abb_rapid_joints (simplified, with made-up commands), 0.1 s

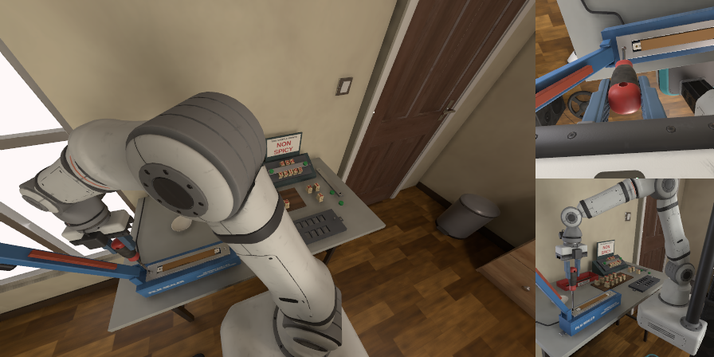R joints -55 18 100 0 61 59, 352 417 261, 0 1 -100, -8 -100 -1, 31. Torso joints 486. Base. Camera 2 123 724, 70 -24 -67, -33 -94 0
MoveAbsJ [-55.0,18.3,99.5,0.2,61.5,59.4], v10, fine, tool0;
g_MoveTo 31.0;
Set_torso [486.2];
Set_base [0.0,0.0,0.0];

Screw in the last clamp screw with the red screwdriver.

MoveAbsJ [-54.9,18.4,99.5,0.1,61.4,29.1], v10, fine, tool0;
g_MoveTo 0.2;
Set_base [0.2,0.0,0.0];
